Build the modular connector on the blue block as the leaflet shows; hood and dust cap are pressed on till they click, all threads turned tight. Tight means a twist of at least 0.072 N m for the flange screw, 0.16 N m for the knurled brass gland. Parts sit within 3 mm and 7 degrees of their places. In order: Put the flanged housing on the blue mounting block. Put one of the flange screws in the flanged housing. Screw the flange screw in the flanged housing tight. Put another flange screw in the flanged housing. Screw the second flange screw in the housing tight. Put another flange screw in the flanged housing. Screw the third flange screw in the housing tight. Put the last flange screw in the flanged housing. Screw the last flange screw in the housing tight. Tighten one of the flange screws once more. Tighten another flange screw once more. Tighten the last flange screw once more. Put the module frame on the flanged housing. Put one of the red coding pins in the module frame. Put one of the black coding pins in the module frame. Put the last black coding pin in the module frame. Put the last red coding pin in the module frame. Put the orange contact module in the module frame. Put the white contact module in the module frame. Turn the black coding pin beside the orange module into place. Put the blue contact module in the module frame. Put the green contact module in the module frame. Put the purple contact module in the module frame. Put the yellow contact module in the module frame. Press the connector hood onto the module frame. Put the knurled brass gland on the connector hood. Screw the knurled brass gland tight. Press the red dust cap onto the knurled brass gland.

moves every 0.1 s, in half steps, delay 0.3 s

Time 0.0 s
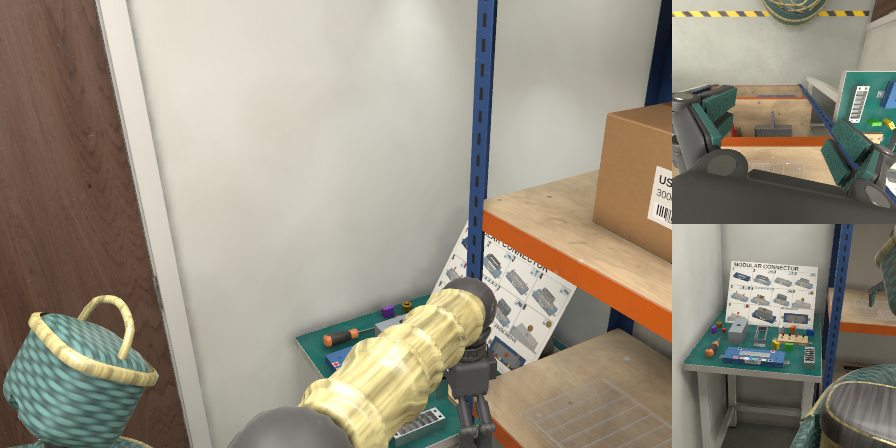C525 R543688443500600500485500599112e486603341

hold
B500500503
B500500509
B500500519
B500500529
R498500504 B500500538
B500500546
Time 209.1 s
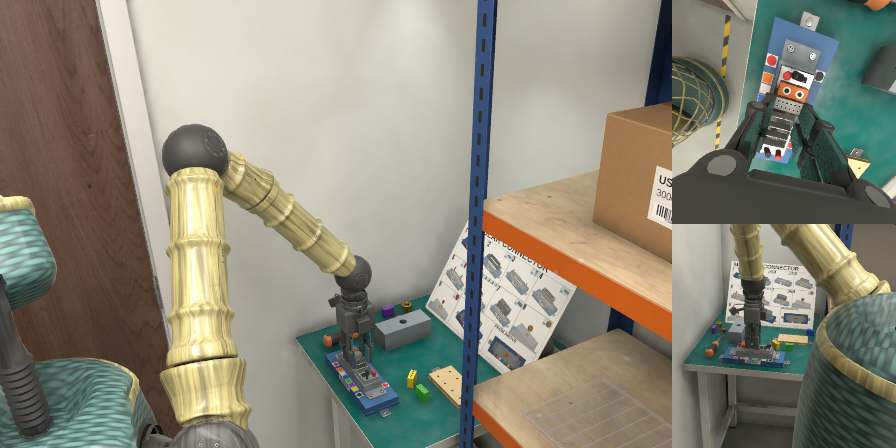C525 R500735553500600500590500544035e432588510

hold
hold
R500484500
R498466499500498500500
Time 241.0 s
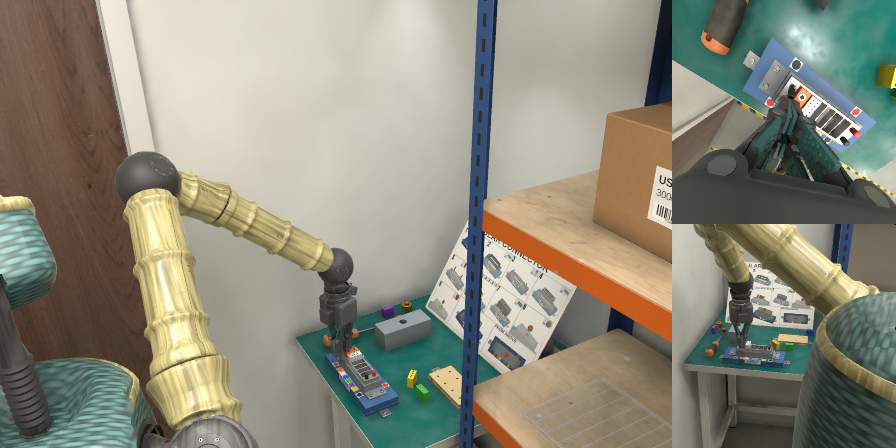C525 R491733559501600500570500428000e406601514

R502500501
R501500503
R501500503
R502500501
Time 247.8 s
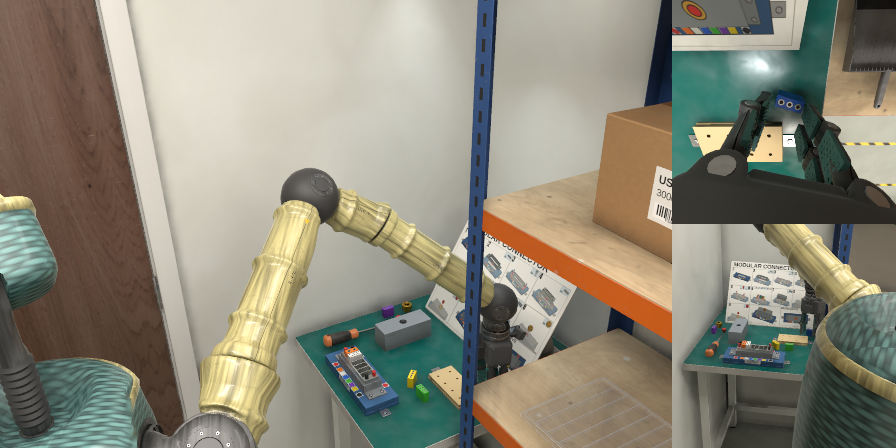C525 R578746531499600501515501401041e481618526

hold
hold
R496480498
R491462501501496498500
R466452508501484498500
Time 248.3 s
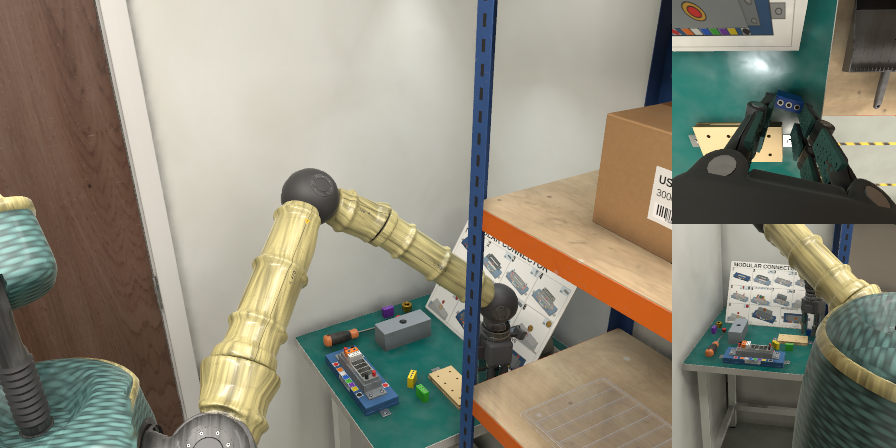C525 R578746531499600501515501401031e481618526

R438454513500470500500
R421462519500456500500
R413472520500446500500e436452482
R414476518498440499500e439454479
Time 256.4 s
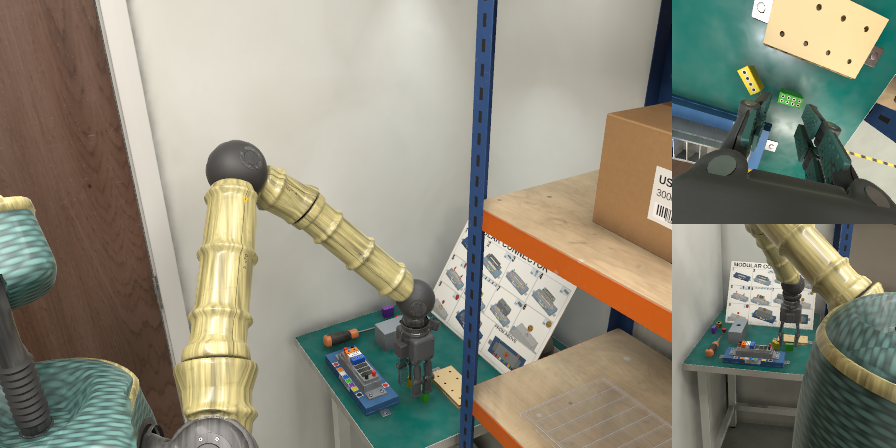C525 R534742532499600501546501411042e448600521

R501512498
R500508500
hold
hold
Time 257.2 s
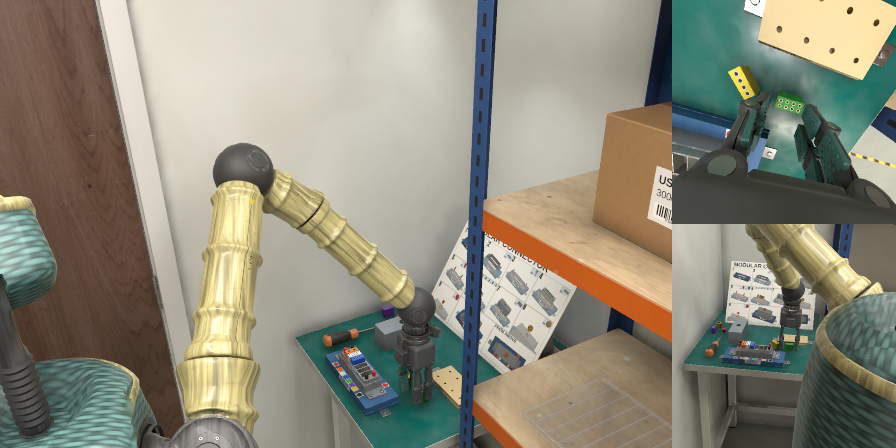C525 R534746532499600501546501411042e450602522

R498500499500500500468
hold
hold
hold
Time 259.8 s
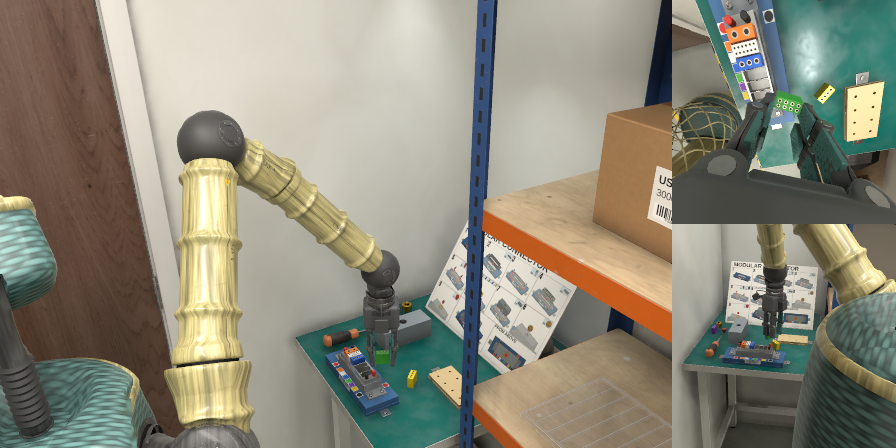C525 R513725541499600501600501508031e442578500

R474530511499472502500
R489540506501488503500
R499532502
R498516499
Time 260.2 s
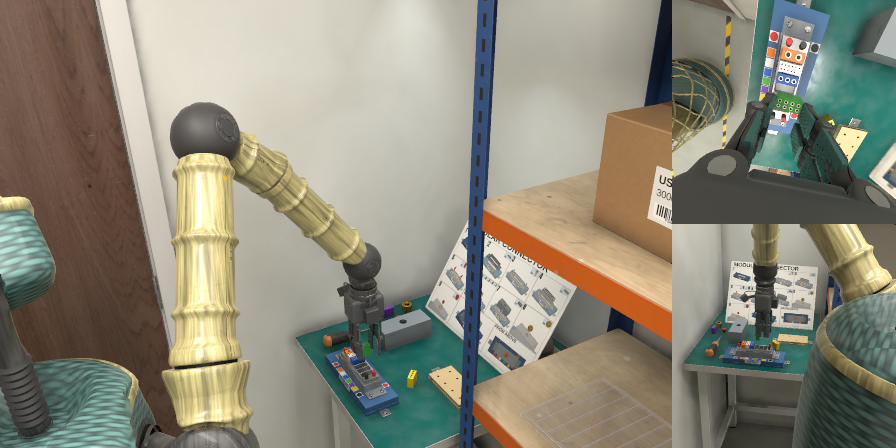C525 R504725545499600500591501542031e442576498

R498504499
R500500500
hold
hold
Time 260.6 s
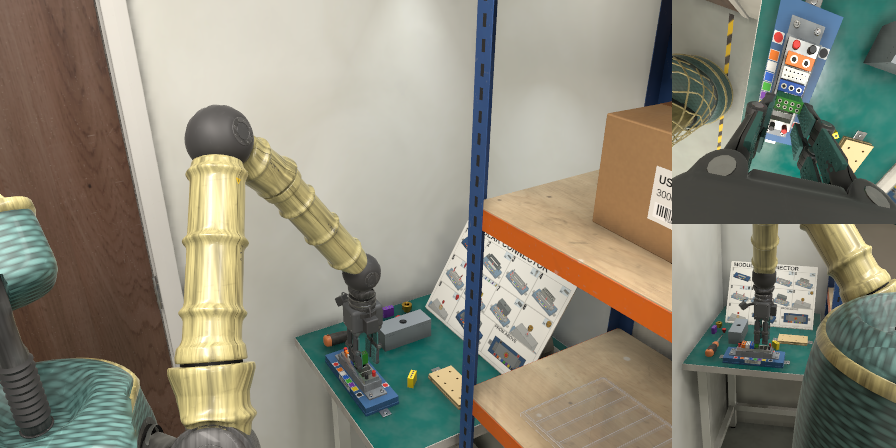C525 R504730545498600501590501543031e446577499

hold
hold
R498500499499500497500
R498504499
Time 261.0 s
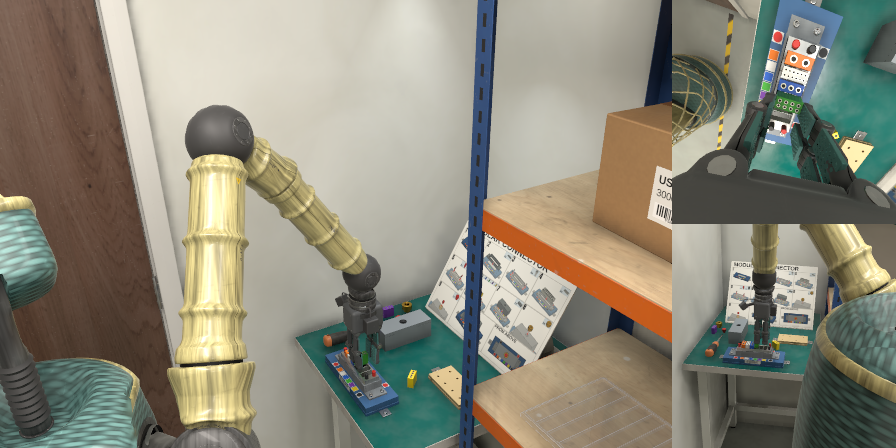C525 R504730545498600501590501543031e446577499

R498504499
R500504500
R500506500
R500506500
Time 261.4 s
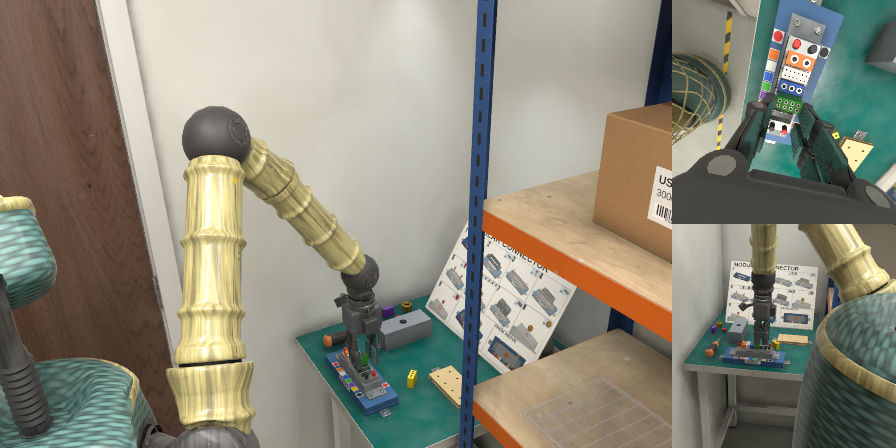C525 R504731545500600500590500543031e445578500

R498504499
R500506500
R500508500
R500508500
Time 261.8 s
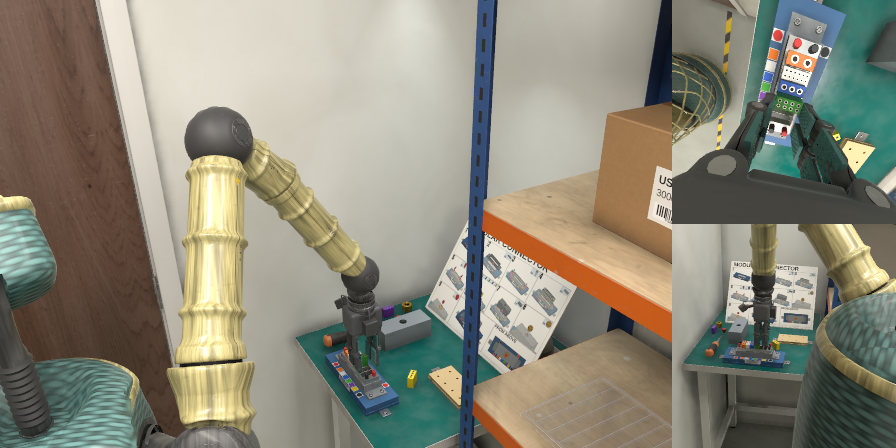C525 R504732545500600501590500543031e446578501

R500510500
R500510500
R500508500
R500504500
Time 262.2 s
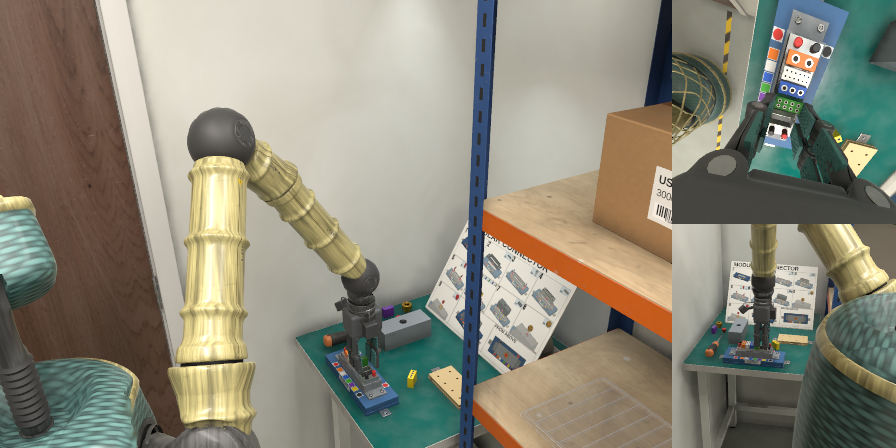C525 R504734545499600500590500543031e447579502

hold
hold
R500500500501500498511
hold
hold
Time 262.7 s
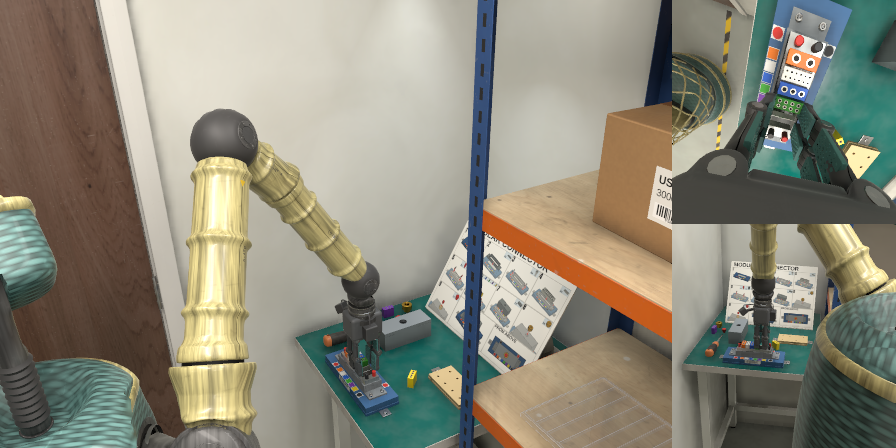C525 R504735545499600500590500543031e447580502

hold
hold
hold
R498480499
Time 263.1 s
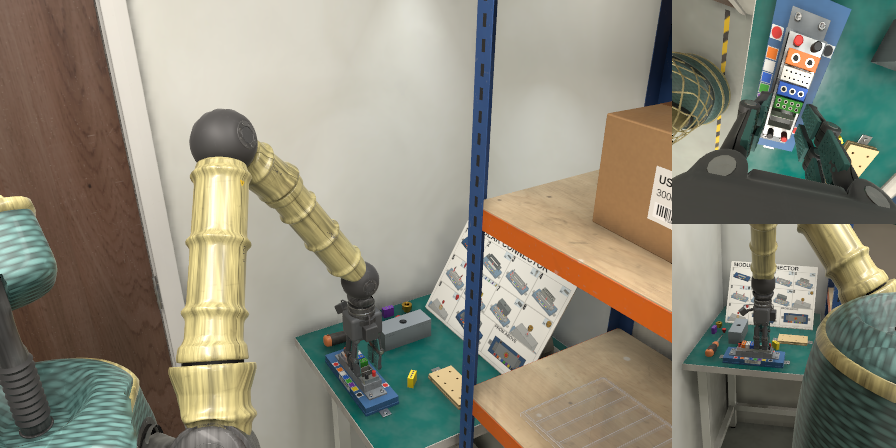C525 R504735545500600501590500543043e447580502

R499462502500496500500
R503448514500486500500
R509446530500472500500
R516466550500454500500
R518490564500440500500
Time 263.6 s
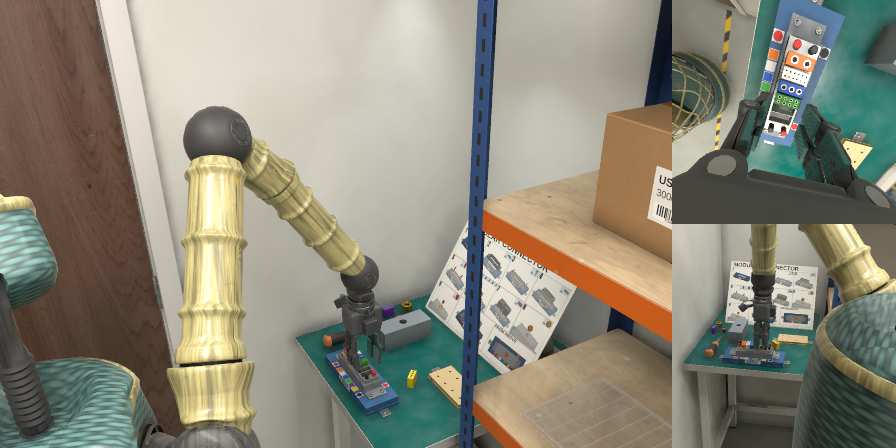C525 R504728546500600501588500548042e444577499

R520502565500434500500
R517506562500432500500
R515504556500430500500
R514504554503430499500
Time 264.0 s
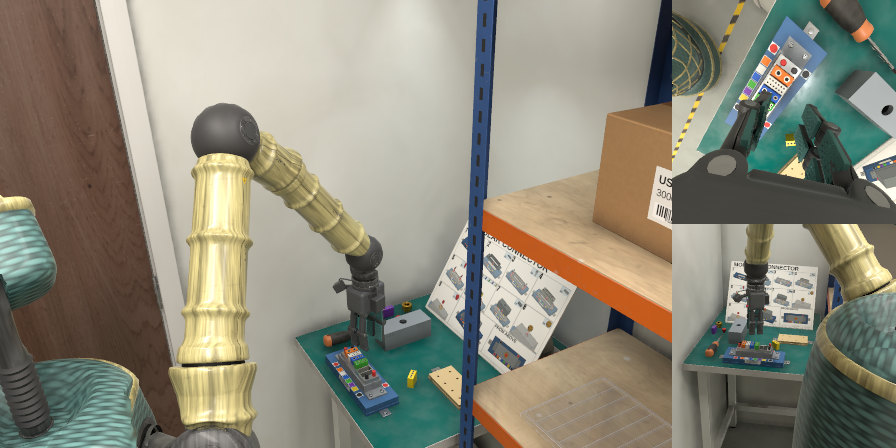C525 R508724559500600501561500579042e452577499

R513504551503430499500
R514504549500430500500
R512504549500430500500
R512504549502430501500
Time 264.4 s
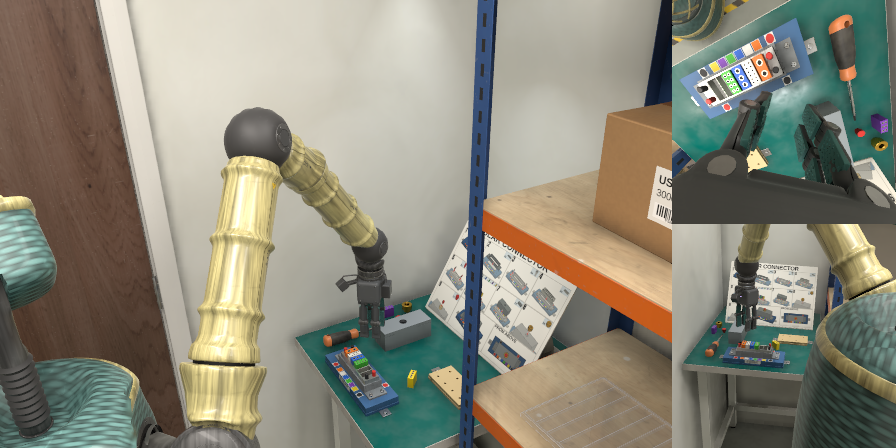C525 R512725571500600501512499599042e465581501

R513504547502428501500
R513504547503430499500
R512506549503430499500
R512504549500428500500
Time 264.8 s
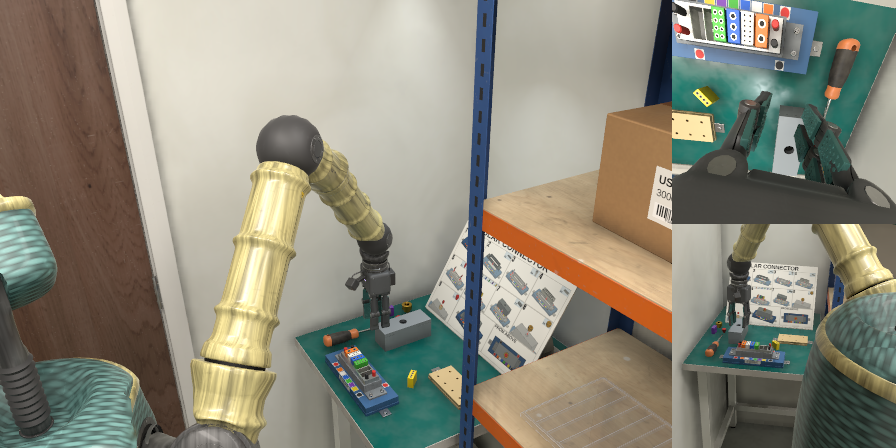C525 R515726582499600501459499591042e479585502

R514504549500430500500
R514504549503430499500
R513506551503430499500
R512504553502430501500
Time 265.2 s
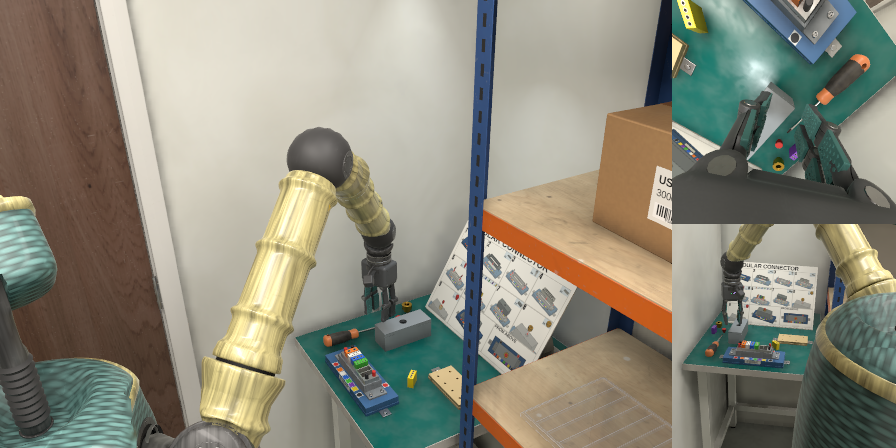C525 R518727593499600500418499557042e491593504

R513504556500432500500
R516506559501432498500
R517514563503434499500
R517522563503438499500
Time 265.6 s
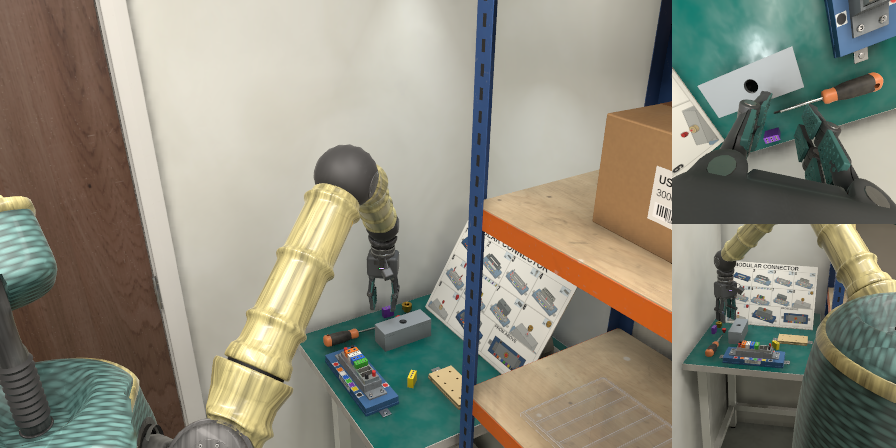C525 R521728604499600500400499507042e501603507

R513538547502454501500
R504548526502472501500
R501540509503488499500
R497528501
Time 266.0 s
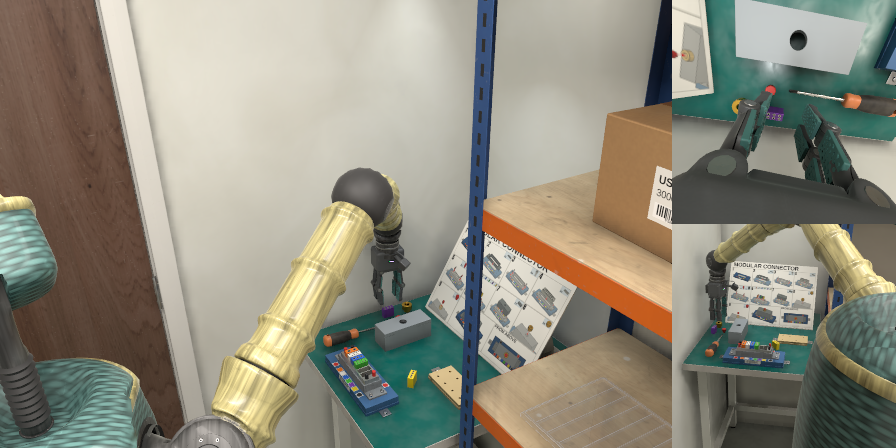C525 R525732616499600500406499466042e506614512

R496514498
R497508497500500500500
hold
hold
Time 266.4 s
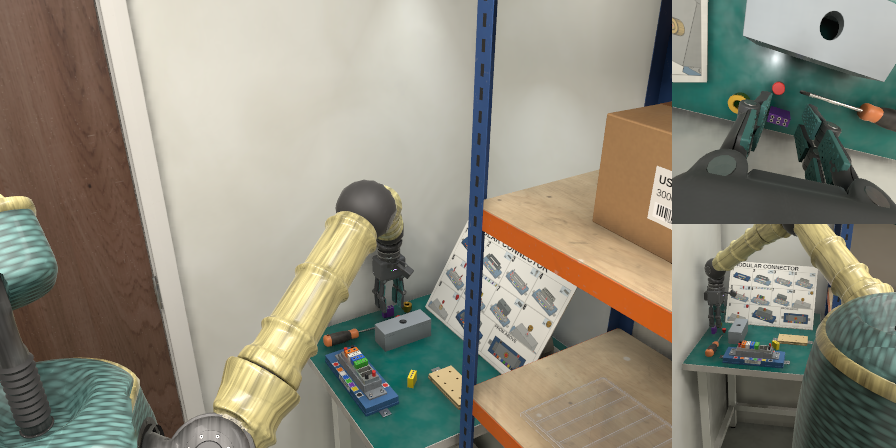C525 R525740618499600501409500458043e508621516

hold
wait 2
R505502498500502500500
R510504498500504500500
R507506499e507506499
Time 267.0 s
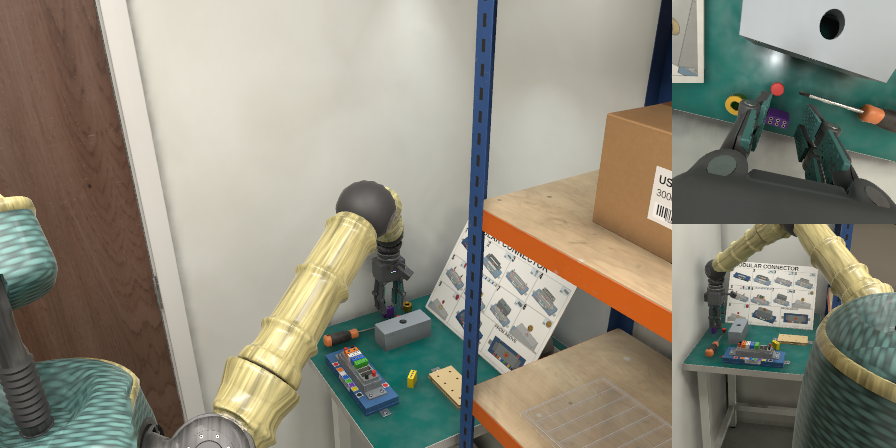C525 R525741618499600501409499458043e508622516

R501508498e506508500
R498512499e501508503
R498516499e500508504
R498512499e500506504
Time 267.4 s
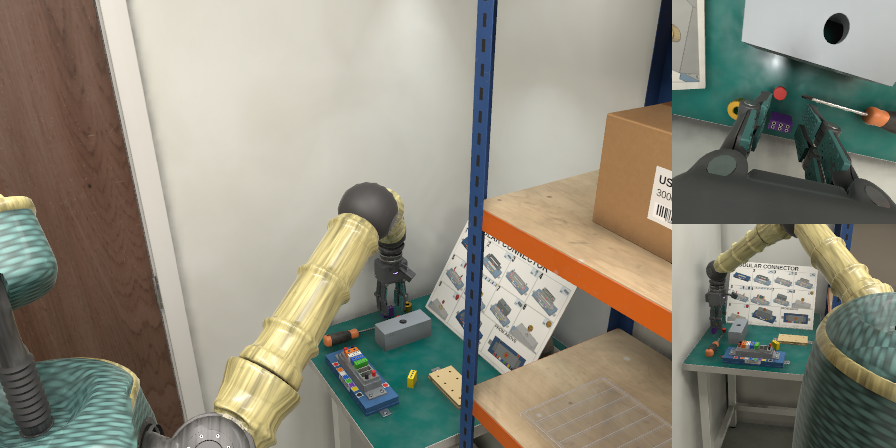C525 R527743618499600501408499460042e509623516

R500506500e501504503
Re500502500
hold
hold
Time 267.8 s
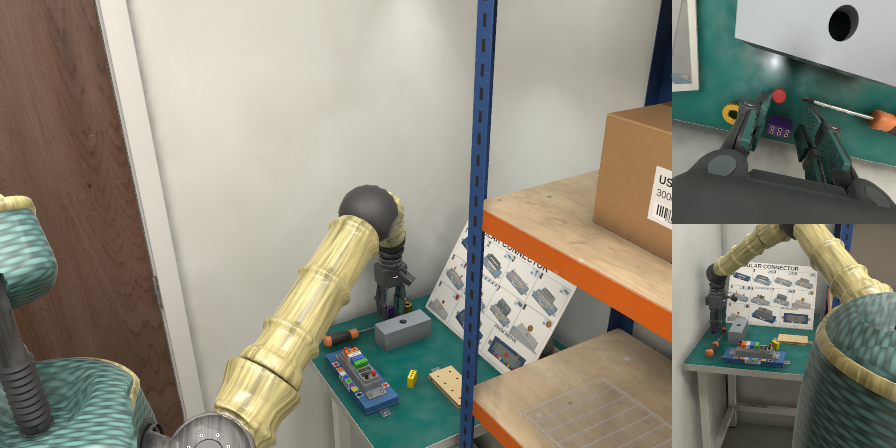C525 R527745618499600501409499460043e509624516

hold
R498500499
R498500499500500500460
R498498499500500500460
R499498497501500498460
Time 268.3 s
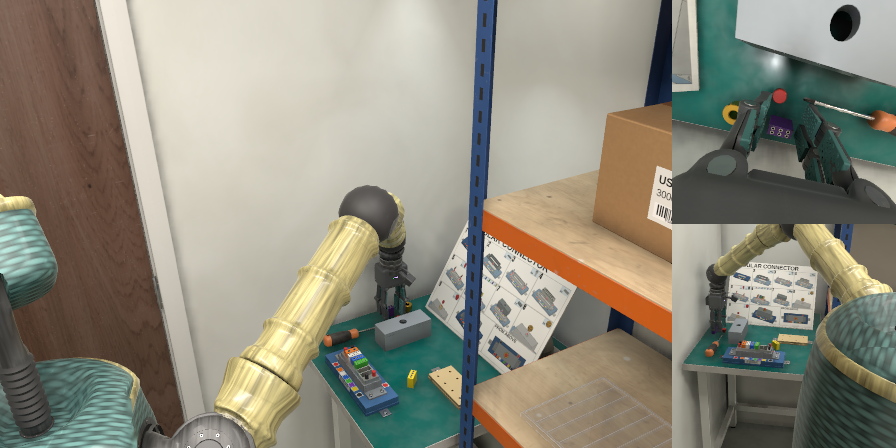C525 R527745618499600501409499460042e509624517

hold
R498498499
hold
hold
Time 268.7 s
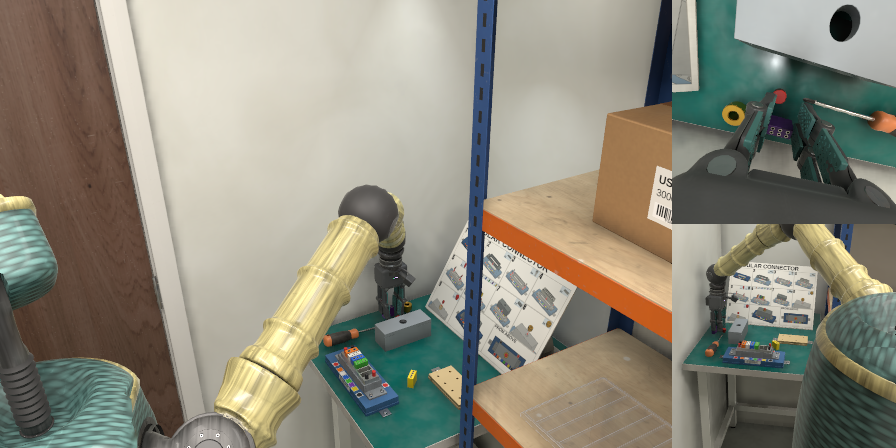C525 R527745618500600501409500460031e509624516

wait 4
R498496499
hold
hold
hold
R500480500
R499458497
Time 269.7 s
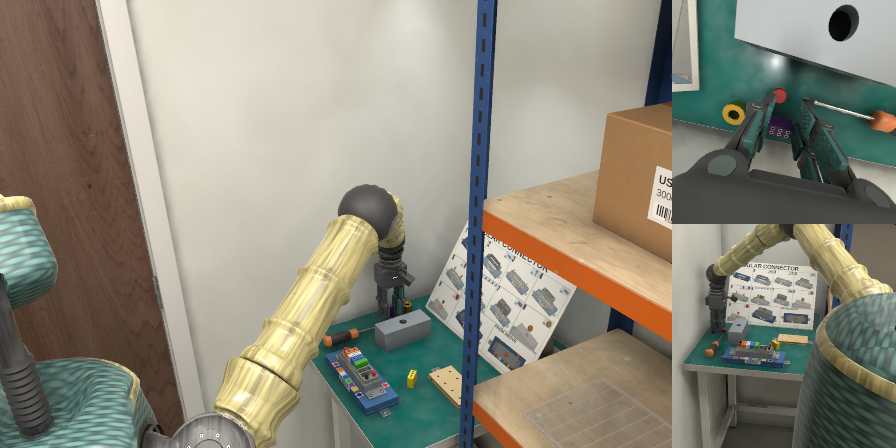C525 R527745618500600501409500460031e509624516

R493438482
R488432460
R481442431
R474458407497500501500e516424431
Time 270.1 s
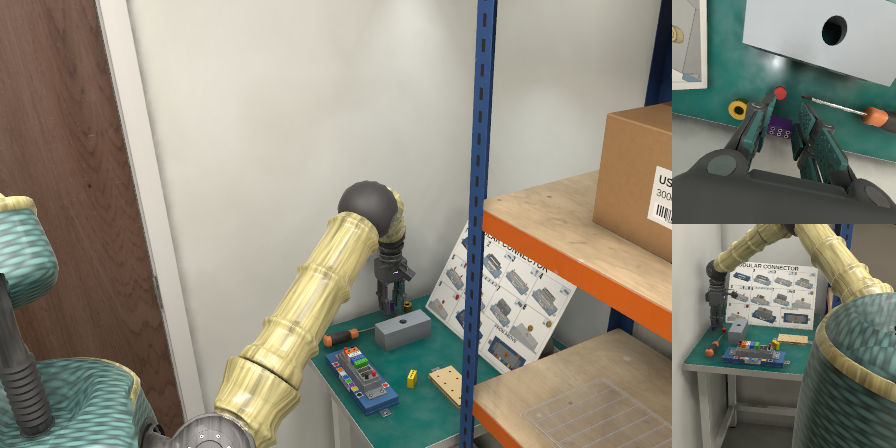C525 R526738616500600501409500460031e509619513

R473468395497498501500
R473472395
R471474394
R469474394497498501500
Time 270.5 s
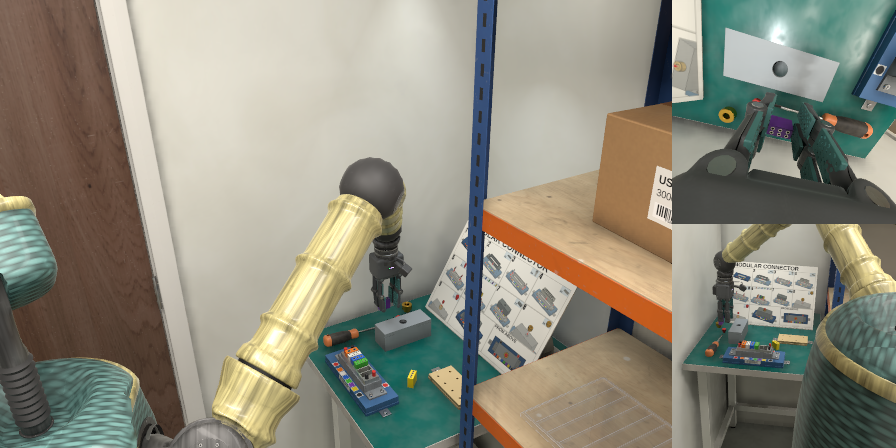C525 R522728598499600502409500459031e511602499

R472474392
R473474393
R471474394
R469474394498498499500e492450421
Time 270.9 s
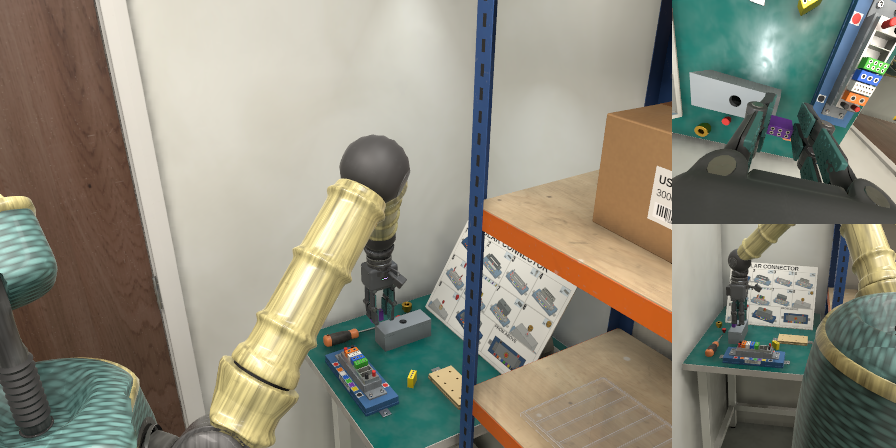C525 R516723578499600502409500458031e511590487

R471476394e492454421
R474486398
R480512424
R487536458497498501500
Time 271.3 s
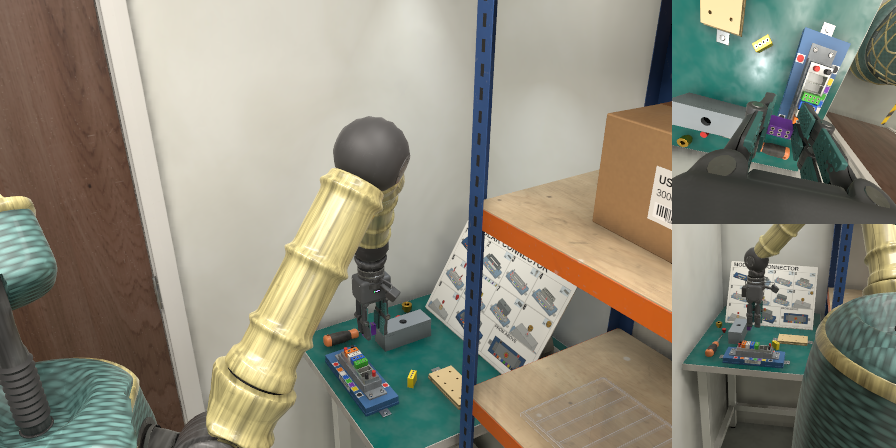C525 R510718555499600502410500457031e510578469

R495544485
R498538495
R499520497
hold
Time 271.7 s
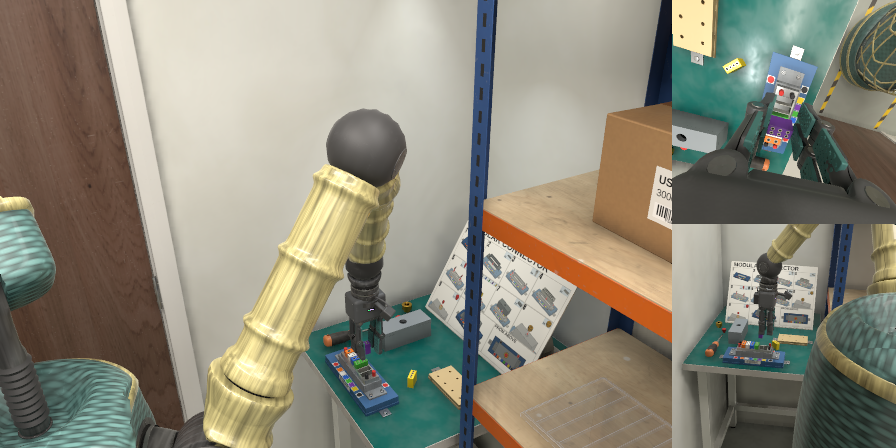C525 R506723541499600501410499456031e508573462

R498498499
hold
hold
hold
